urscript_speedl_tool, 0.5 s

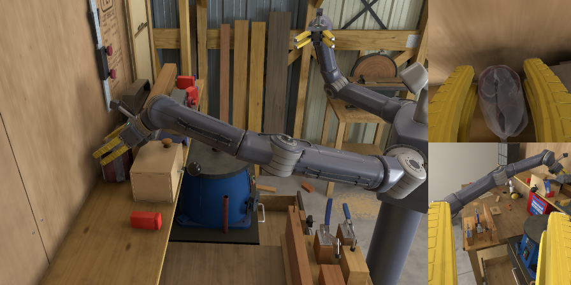R 398 421 1511, -34 7 -94, -93 11 34, 110. L -335 588 963, -80 59 8, 11 0 99, 62. Camera 1972, 0 50 86, 100 1 0

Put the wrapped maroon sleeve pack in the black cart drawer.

speedl(in_tool([0.000, 0.000, 0.000, 0.00, 0.00, 0.00]), a=5) # right
rq_move(0) # right
speedl(in_tool([0.000, -0.001, 0.000, 0.00, 0.00, 0.00]), a=5) # left
rq_move(149) # left
